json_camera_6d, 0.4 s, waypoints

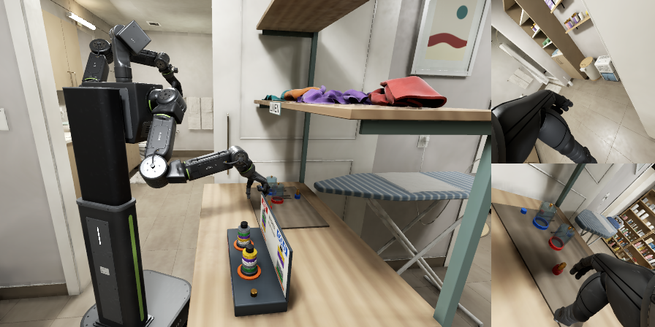R 46 130 983, -3 96 26, 90 -9 43, 60, tips 12 3 104, 20 75 106, 5 76 105, -8 34 55, -18 33 50. L -406 -400 1393, -2 96 27, -31 25 -92, 81, tips 13 10 103, 18 -89 104, 3 -90 105, -11 -90 102, -24 -88 86. Base. Camera 493, 2 -96 -27
{"right": {"position": [0.046, 0.130, 0.983], "rotation": [-0.443, -0.247, 0.862, 0.896, -0.093, 0.434], "gripper": 0.060, "thumb": [0.012, 0.003, 0.104], "index": [0.020, 0.075, 0.106], "middle": [0.005, 0.076, 0.105], "ring": [-0.008, 0.034, 0.055], "little": [-0.018, 0.033, 0.050]}, "left": {"position": [-0.406, -0.400, 1.393], "rotation": [0.951, 0.105, -0.290, -0.307, 0.250, -0.918], "gripper": 0.081, "thumb": [0.013, 0.010, 0.103], "index": [0.018, -0.089, 0.104], "middle": [0.003, -0.090, 0.105], "ring": [-0.011, -0.090, 0.102], "little": [-0.024, -0.088, 0.086]}, "base": [0.000, 0.000, 0.000]}

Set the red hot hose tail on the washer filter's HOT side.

{"right": {"position": [0.105, 0.149, 1.042], "rotation": [-0.496, -0.245, 0.833, 0.868, -0.119, 0.482], "gripper": 0.059, "thumb": [0.013, 0.005, 0.104], "index": [0.020, 0.074, 0.106], "middle": [0.005, 0.074, 0.105], "ring": [-0.008, 0.034, 0.055], "little": [-0.018, 0.033, 0.050]}, "left": {"position": [-0.405, -0.400, 1.394], "rotation": [0.951, 0.106, -0.289, -0.307, 0.250, -0.918], "gripper": 0.081, "thumb": [0.013, 0.010, 0.103], "index": [0.018, -0.089, 0.104], "middle": [0.003, -0.090, 0.105], "ring": [-0.011, -0.090, 0.102], "little": [-0.024, -0.088, 0.086]}, "base": [0.000, 0.000, 0.000]}
